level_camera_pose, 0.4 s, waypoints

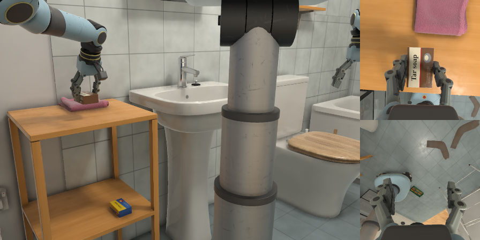R 616 169 1064, 0 100 0, 99 0 -13, 104. L -331 197 1047, -27 91 32, 77 1 63, 53. Camera 1075, 0 26 97, 100 0 0
R654542516500600500599500487104 L417549512473591532577501563053

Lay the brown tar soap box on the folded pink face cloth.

L407549542472590532576501565048
